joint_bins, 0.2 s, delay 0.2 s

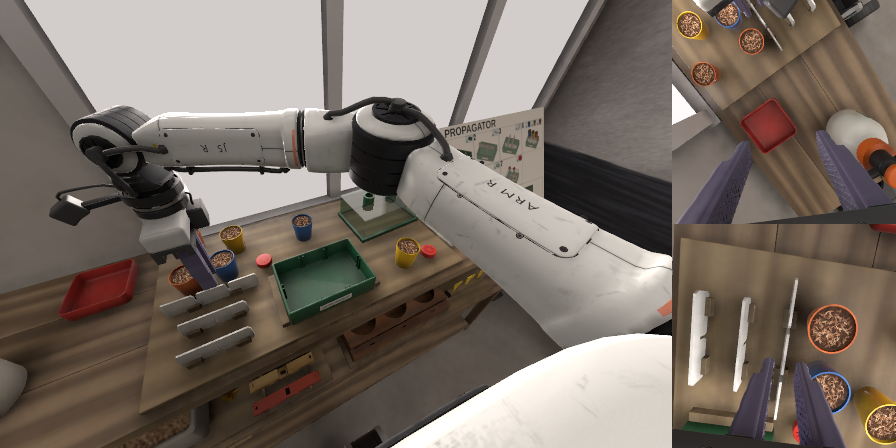R joints 99 -7 -93 63 -80 91 -23, 476 91 890, 0 0 -100, 100 5 0, 22. L joints 137 26 -131 52 -48 104 -99, 537 298 1118, 0 0 -100, -91 41 0, 70. Torso joints 268. Base. Camera 147 -33 1245, 69 -29 -66, -39 -92 0

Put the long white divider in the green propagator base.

122 129 124 130 124 122 129 44 128 128 128 128 128 128 128 139 128 128 128 128
